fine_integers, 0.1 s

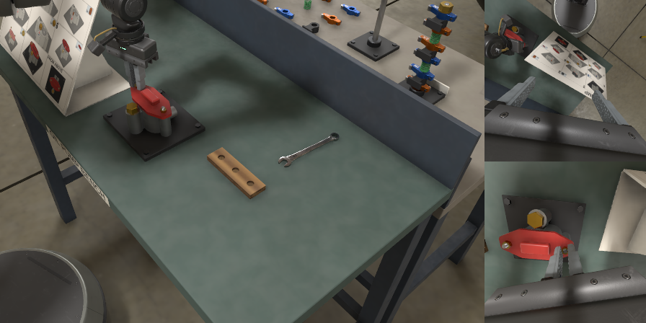R 436 -261 95, 0 0 -100, 2 100 0, 12. L 458 -8 447, 0 0 -100, 0 100 0, 110. Base. Camera -260 -934 803, 61 34 -72, 50 -86 2
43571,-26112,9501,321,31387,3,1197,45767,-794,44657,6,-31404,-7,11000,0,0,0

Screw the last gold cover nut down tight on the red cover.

43455,-26131,9506,321,31388,6,0,45722,-820,44682,6,-31414,4,11000,-10,-1,-3
